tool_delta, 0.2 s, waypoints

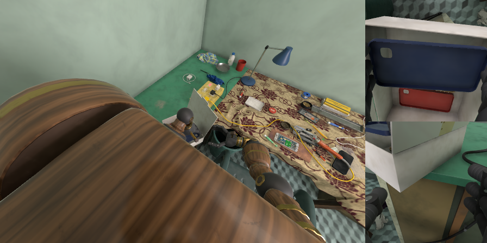R 199 728 347, -91 21 36, 35 -9 93, 98, tips 0 -59 145, 23 57 146, 0 57 147, -23 57 147. L 32 678 320, 9 99 5, -88 10 -47, 126, tips 0 79 143, 23 -73 146, 0 -74 146, -23 -73 147. Camera 1497, 0 85 53, 100 0 0

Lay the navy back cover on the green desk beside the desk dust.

R500500499500500500501t500500500i500500500m500500500r500500500 L500499486500500500494t500489504i500506502m500504501r500505502
